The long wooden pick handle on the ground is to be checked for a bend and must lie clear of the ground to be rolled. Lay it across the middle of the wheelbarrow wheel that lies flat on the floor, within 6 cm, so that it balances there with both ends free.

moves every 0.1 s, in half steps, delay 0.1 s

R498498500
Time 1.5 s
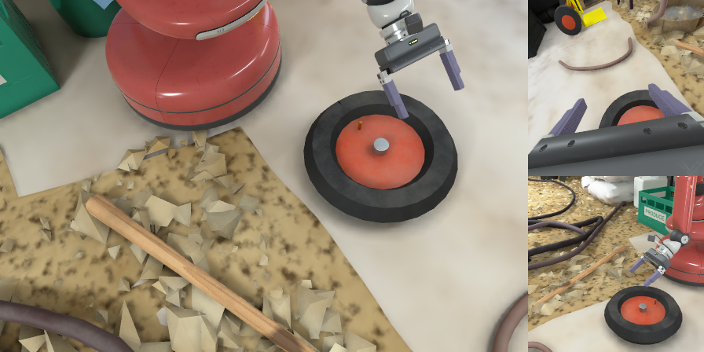C561 R561661368540556428411507456110e509546418

R486500496504498502500
R466504487508496504500
R441508474516494508500
R417514463522492513500
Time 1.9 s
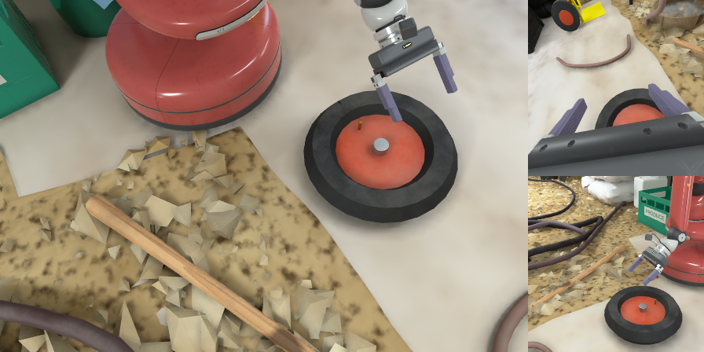C561 R557662367540560431411506454110e507545416

R401518459526490517500
R397520459527488519500
R395520461527488519500e412482421
R393520461525488519497e397490411
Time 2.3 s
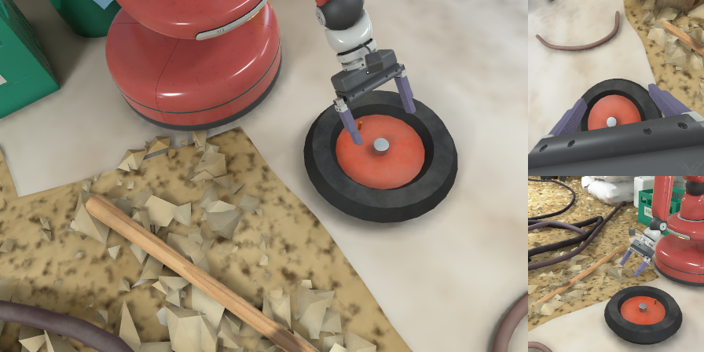C561 R534667357535578449415504448110e489538399

R395520459522488517500e393498415
R397522459520488515496e396504427
R397524459518488515500e400510437
R397522459516486512495e406514447
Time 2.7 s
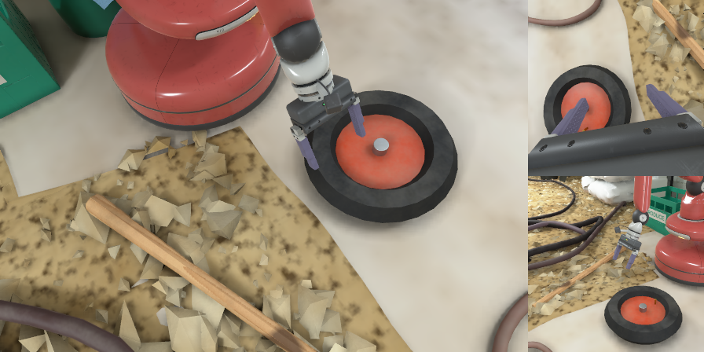C561 R514671349530588462419503442103e472538387

R397522459512488510500e409516455
R397524457508488508495e409522459
R399526457506488506500e405526463
R399526457502486504496e399530467
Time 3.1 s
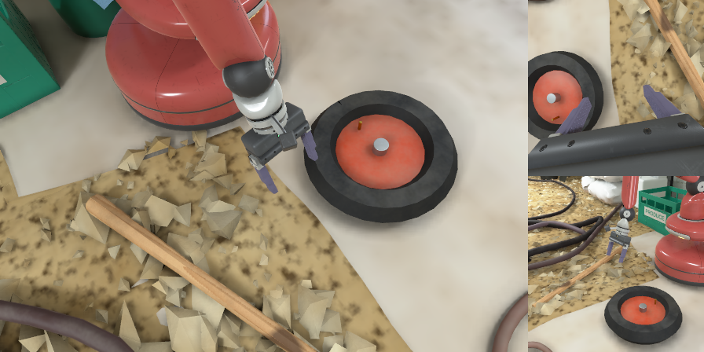C561 R490677339526593473425502433093e446543375

R399526455498486502500e391536471
R401528455496488498495e383544476
R403530455494488496500e372552484
R405530455492488494496e368560494
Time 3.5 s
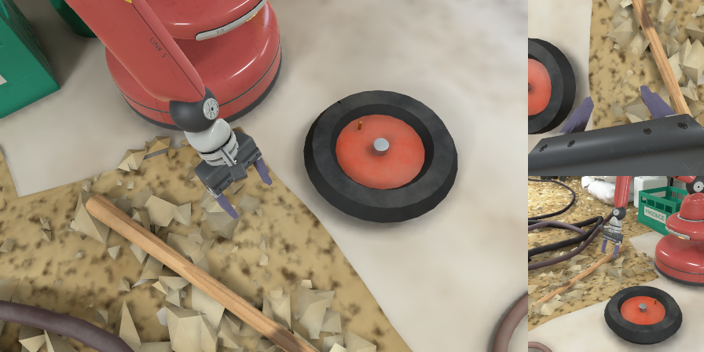C561 R472683331529592474431501428084e428548370

R405532453490488490500
R407536451488488488500
R411538451486488486500
R413542451486490484500
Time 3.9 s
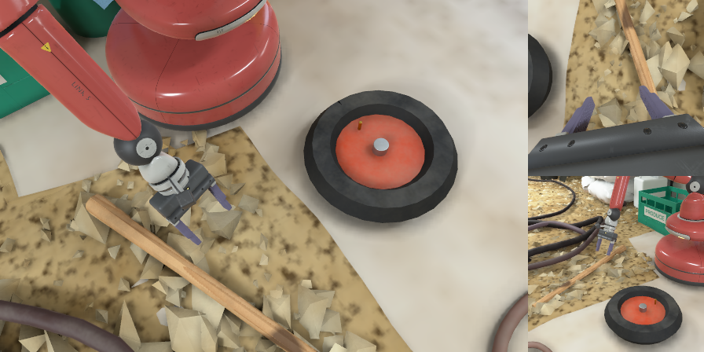C561 R452690321538588470438500422080e401562371

R419550450486492484500e417594520
R431560450486492484500e452596507
R455560457488494486500e478586497
R479554469494496494500e498564492
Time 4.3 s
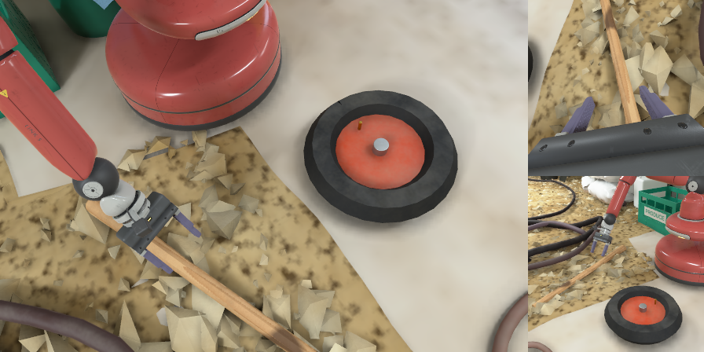C561 R436702310550579466443501418080e384581374

R498534484e508542488
R500514494e506516494
hold
R500498500
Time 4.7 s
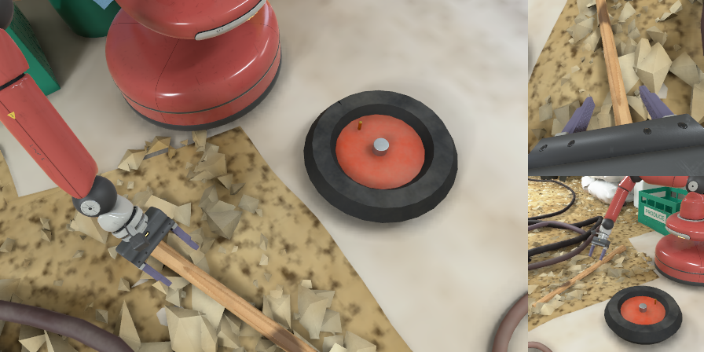C561 R435708307552578465444500417080e384591373

hold
R506506498
R512520494500500500494
R520540489
R529556483500500500488
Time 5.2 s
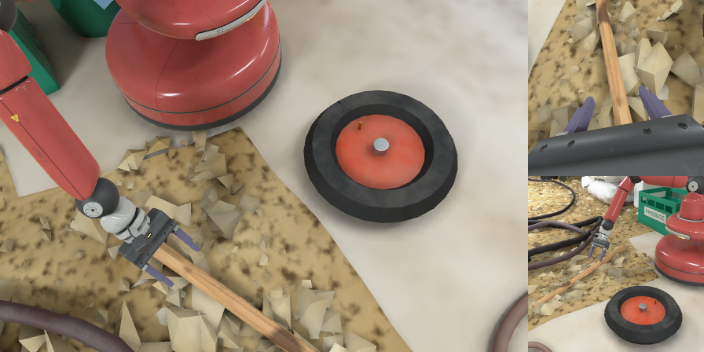C561 R436712306552578465444500417074e386595371

R529556483
R522544487498500500493
R514530490
R512522494
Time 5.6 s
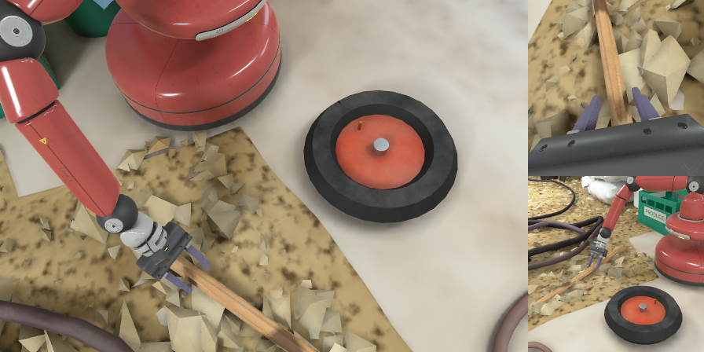C561 R442723303552578465444500417055e391606368

R508514496
hold
hold
R500496500500500500460
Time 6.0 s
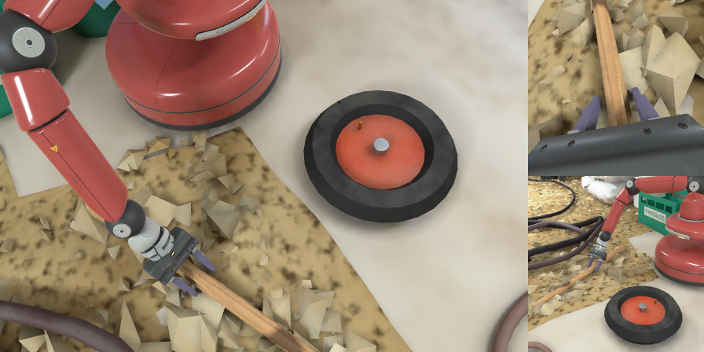C561 R443726302552578465444500417055e392608368

R500498500500500500460
R500498500500500500460
R500498502500500500463
hold
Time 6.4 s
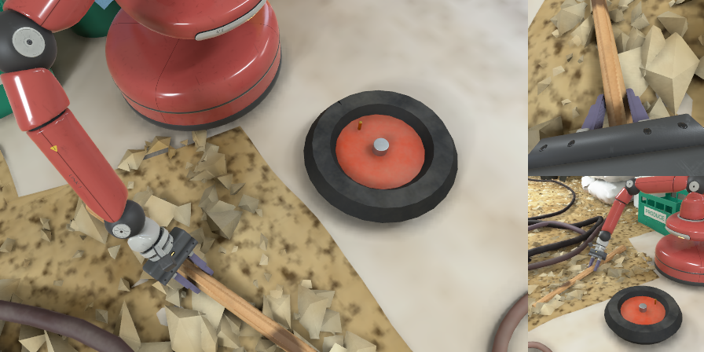C561 R443725302552578465444500417037e392608368

R500490502
R500474502
R500448502
R498422502
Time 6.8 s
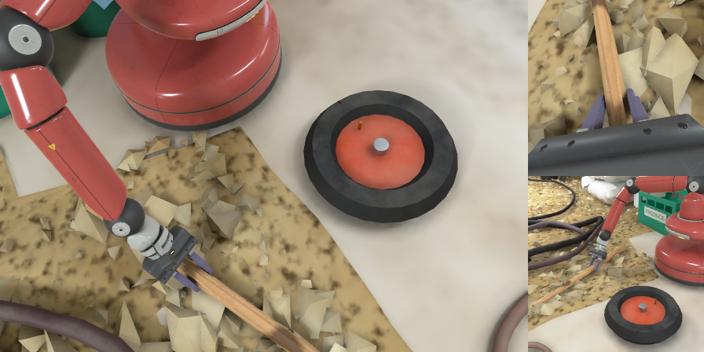C561 R443721302551578465444500417037e391603368

R494404510
R489400518
R491416522
R493438522
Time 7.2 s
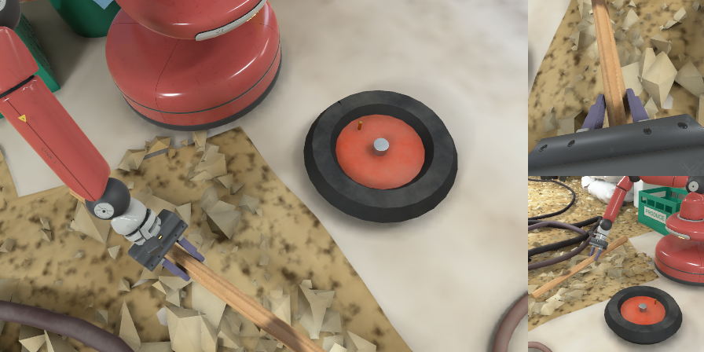C561 R441703306551578465444500417037e387586371

R496464516
R496482508
hold
hold
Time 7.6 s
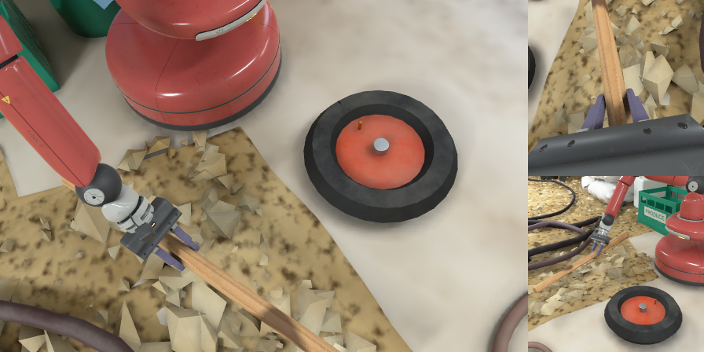C561 R441699308552578465444500417037e385582373

hold
hold
R500492500
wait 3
R516488510500496500500
R535482525500494500500
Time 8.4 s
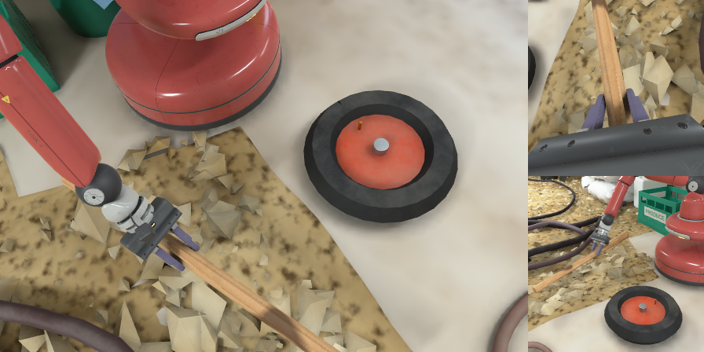C561 R441699308552578465444500417037e386581373

R563476542498488500500
R578476554498484498500
R590476559498480496500
R592478561498480496500
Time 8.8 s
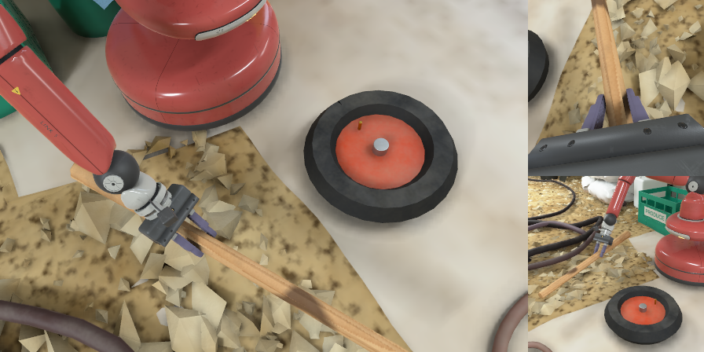C561 R455695317554578470452500412037e387579372

R592480563500478498500
R590482563500478498500
R592484561498476498500
R590486561498476498500
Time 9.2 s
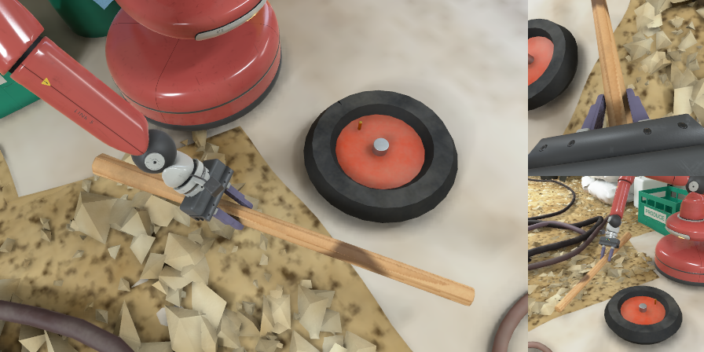C561 R474693330559578479467500406037e393579369

R592486563500478496500
R590488563500478498500
R592488563500476498500
R590490563500476498500
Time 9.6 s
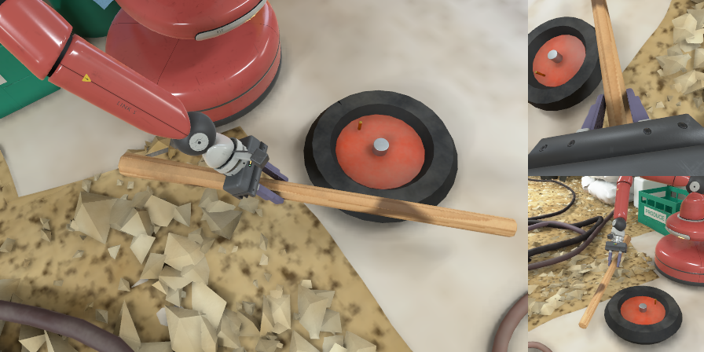C561 R492691342561578488481500402037e401579365

R590490563500478498500
R590492563498478498500
R590492565498478498500
R588496563500480498500
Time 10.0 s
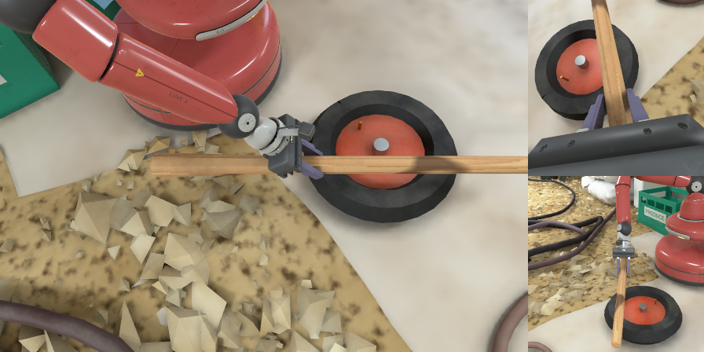C561 R511691355562578499498500400037e416580360

R588500561500482498500
R588506559500484498500
R584518557500488498500
R575530550500492498500
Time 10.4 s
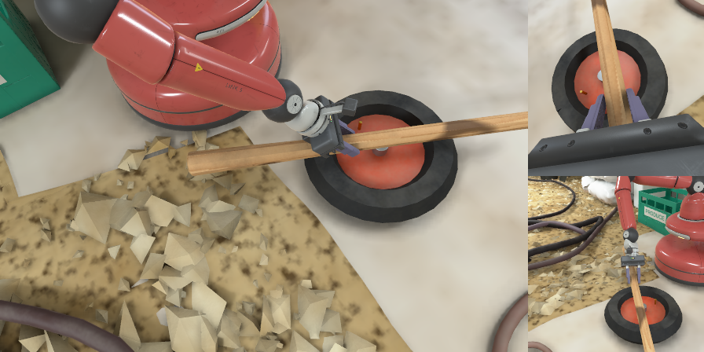C561 R533692370562578508513500401037e437586357

R547542533
R522544517
R504536502
R500522500
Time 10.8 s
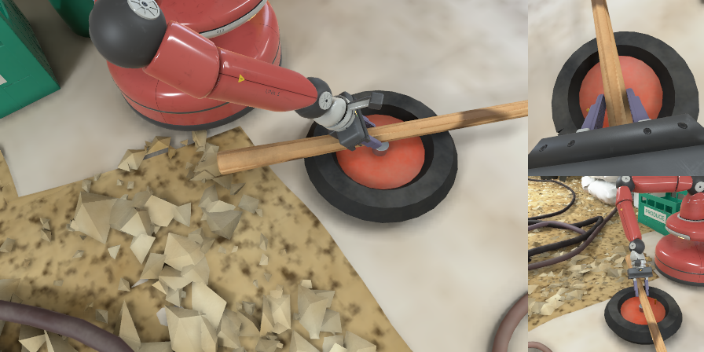C561 R542702376562578510516500401037e443598356

hold
R498498500
hold
hold
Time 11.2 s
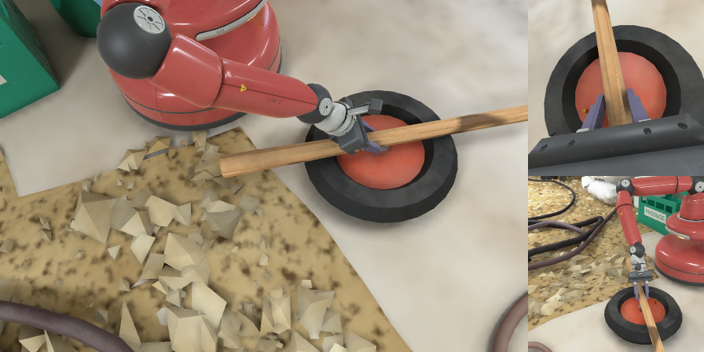C561 R542705376562578510516500401037e443600356

R500498500500500502521
hold
R498498500500500500500
hold
R494490500500500500526
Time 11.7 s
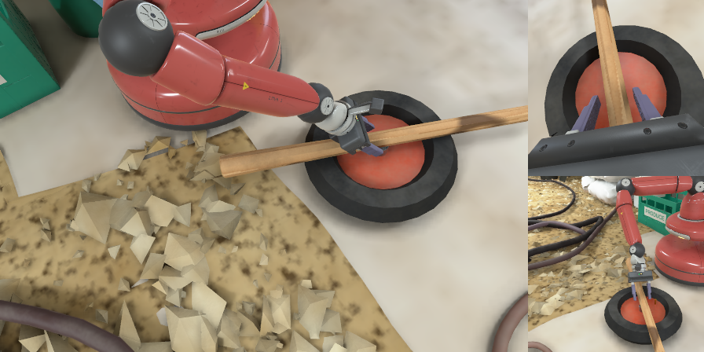C561 R542705376562578510516500401058e443599356

R490474498
R480450495500500500532
R468430495
R460416495500500500512
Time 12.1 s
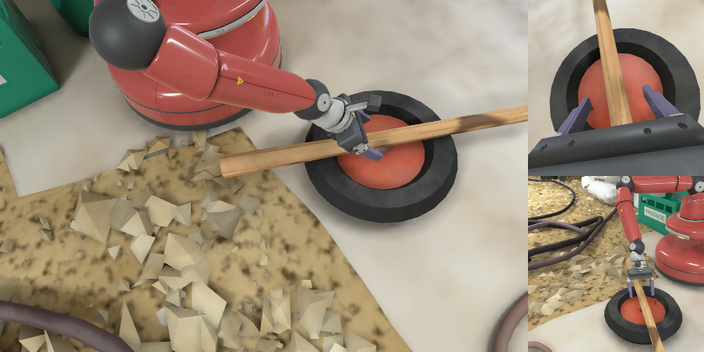C561 R539697375562578510516500401104e440589357

R456416495
R458426495
R466444495
R480466497
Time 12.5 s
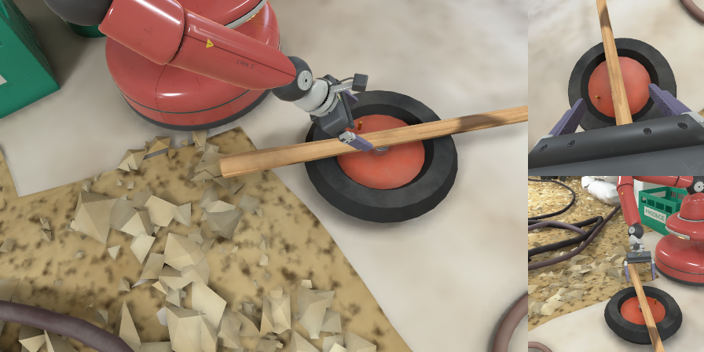C561 R530681374562578510516500401110e433571360

R492486500
hold
hold
R500498500
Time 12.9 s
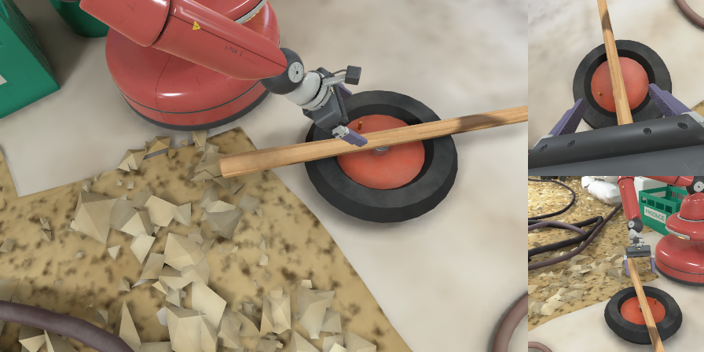C561 R528679374562578510516500401110e432569361

hold
hold
hold
hold
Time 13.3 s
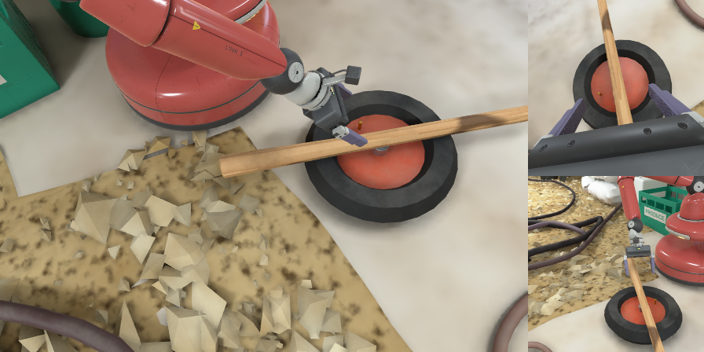C561 R528678374562578510516500401110e433569361

hold
hold
hold
hold
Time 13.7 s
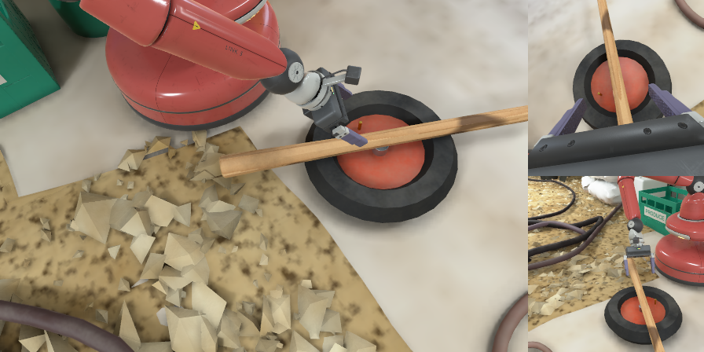C561 R528678374562578510516500401110e433569361

done
